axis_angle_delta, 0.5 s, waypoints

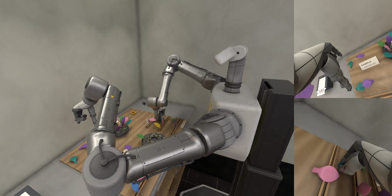R 519 -234 28, 6 -6 -100, -18 -98 5, 1, tips 16 38 134, 17 63 136, 6 47 77, -11 44 69. L 662 322 260, -1 0 -100, -99 -12 1, 73, tips 9 10 133, 17 -111 135, 7 -47 80, -11 -43 71. Base. Camera 101 726 641, 44 -81 -38, -88 -47 -3

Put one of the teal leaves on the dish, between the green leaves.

right position: -0.1 0.5 2.9; rotation: -0.18 0.58 -0.80 1.2; gripper: 0.0; thumb: 0.1 0.8 -0.2; index: 0.1 -0.7 -0.2; middle: 0.0 0.0 -0.6; ring: 0.0 0.1 -0.5
left position: 0.0 0.0 0.0; gripper: 7.3; thumb: 0.0 0.0 0.0; index: 0.0 -0.2 0.0; middle: 0.0 0.0 0.0; ring: 0.0 0.0 0.1
base: 0.0 0.0 0.0
